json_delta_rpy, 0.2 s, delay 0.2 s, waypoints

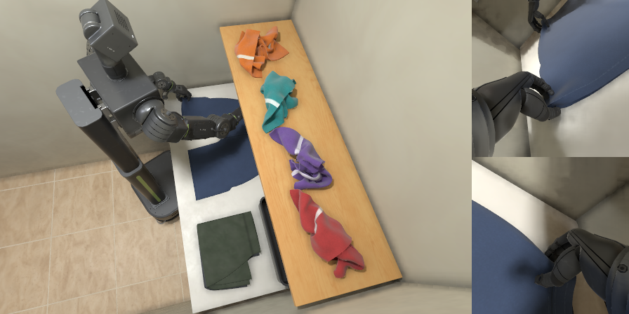R 645 -119 12, 0 0 -100, 83 57 0, 34, tips 13 5 104, 18 53 105, 4 49 105, -10 49 103, -23 50 92. L 335 151 13, 1 0 -100, -90 43 -1, 28, tips 13 -25 105, 18 -65 106, 3 -65 105, -10 -49 102, -23 -50 92. Base. Camera -37 -696 1256, 29 28 -92, 79 -62 6

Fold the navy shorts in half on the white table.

{"right": {"position": {"x": -0.4, "y": -0.5, "z": -2.6}, "rotation": {"roll": -0.1, "pitch": -0.5, "yaw": -0.6}, "grip": 0.16, "thumb": {"thumb_x": -0.2, "thumb_y": 2.2, "thumb_z": 0.1}, "index": {"index_x": 0.0, "index_y": -9.1, "index_z": 0.1}, "middle": {"middle_x": 0.0, "middle_y": -9.0, "middle_z": -0.3}, "ring": {"ring_x": 0.0, "ring_y": -9.6, "ring_z": -0.5}, "little": {"little_x": -0.2, "little_y": -9.1, "little_z": 0.1}}, "left": {"position": {"x": -1.2, "y": 0.9, "z": -3.4}, "rotation": {"roll": 0.3, "pitch": 0.6, "yaw": 0.0}, "grip": 0.17, "thumb": {"thumb_x": -0.1, "thumb_y": -7.3, "thumb_z": 0.1}, "index": {"index_x": 0.0, "index_y": 7.6, "index_z": 0.2}, "middle": {"middle_x": 0.0, "middle_y": 6.6, "middle_z": 0.1}, "ring": {"ring_x": 0.0, "ring_y": 9.0, "ring_z": 0.1}, "little": {"little_x": -0.2, "little_y": 8.6, "little_z": 0.1}}, "base": {"forward": 0.7, "left": -0.1, "turn_left": 0.0}}
